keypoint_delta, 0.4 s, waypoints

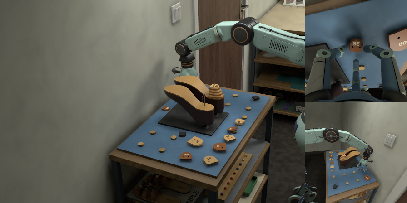R 123 960 1874, 7 99 -7, 94 -5 34, 42, tips 0 -30 147, 25 15 146, -25 14 146. Base. Camera 1001, -3 47 88, 100 7 0

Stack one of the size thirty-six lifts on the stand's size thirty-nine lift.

R500493500494500498506499502t500496500i504502500m497502500 B500500500
